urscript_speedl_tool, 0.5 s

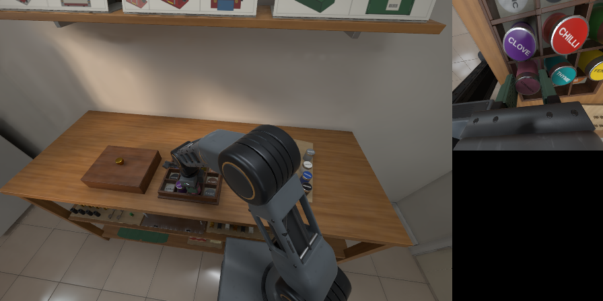R -130 609 353, 1 100 0, 13 0 99, 40. Base. Camera 1569, 0 75 66, 100 0 0

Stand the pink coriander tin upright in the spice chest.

speedl(in_tool([0.001, 0.000, 0.026, 0.00, 0.00, 0.00]), a=5)
rq_move(105)
set_base([0.000, 0.000, 0.000])
